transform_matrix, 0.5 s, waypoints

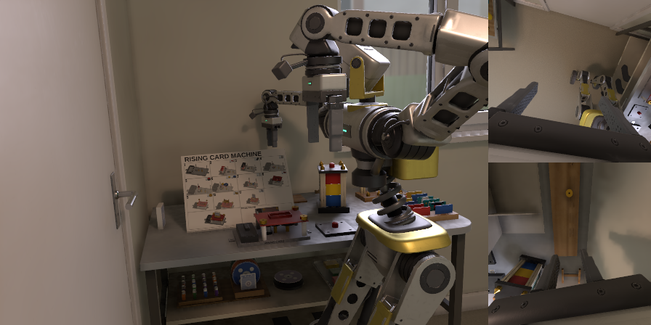R 140 -729 1022, 0 0 -100, 23 -97 0, 37. L 266 301 1180, 0 0 -100, 0 -100 0, 110. Base. Camera 524 1034 1293, -14 -97 -19, -99 15 -6
right matrix: 0.974 0.226 0.002 0.140 0.226 -0.974 -0.003 -0.729 0.001 0.004 -1.000 1.022; gripper: 0.037
left matrix: 1.000 0.000 0.005 0.266 0.000 -1.000 0.001 0.301 0.005 -0.001 -1.000 1.180; gripper: 0.110
base: 0.000 0.000 0.000

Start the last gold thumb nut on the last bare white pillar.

right matrix: 0.974 0.227 -0.002 0.143 0.227 -0.974 -0.003 -0.729 -0.003 0.002 -1.000 1.022
left matrix: 1.000 0.000 0.000 0.268 0.000 -1.000 0.000 0.302 0.000 0.000 -1.000 1.179
base: 0.115 0.000 0.003
